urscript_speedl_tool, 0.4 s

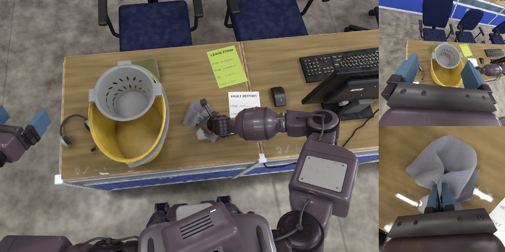R 75 1112 360, -34 86 38, 74 0 67, 7. L -371 549 188, 17 46 87, 99 -10 -14, 94. Camera 1902, 1 96 29, 100 -1 0

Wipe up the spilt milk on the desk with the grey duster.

speedl(in_tool([-0.007, 0.000, 0.011, 0.00, 0.00, 0.00]), a=5) # right
rq_move(234) # right
speedl(in_tool([0.000, 0.000, 0.000, 0.00, 0.00, 0.00]), a=5) # left
rq_move(0) # left
